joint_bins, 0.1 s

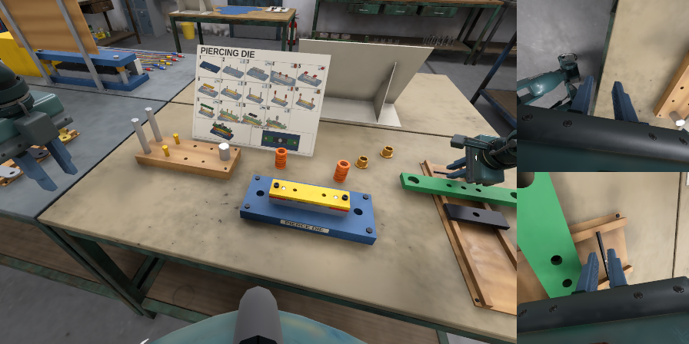R joints 91 66 -112 68 -86 39 105, 583 -536 41, 52 -5 -85, 83 -20 52, 15. L joints 102 71 -85 113 -80 104 -62, 391 331 212, -1 1 -100, 96 -27 -1, 30. Torso joints 366. Base. Head 0 43. Camera 112 0 479, 73 0 -68, 0 -100 0

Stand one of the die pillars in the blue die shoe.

128 128 128 129 128 128 128 35 128 128 128 128 128 128 128 69 128 128 128 128 128 128
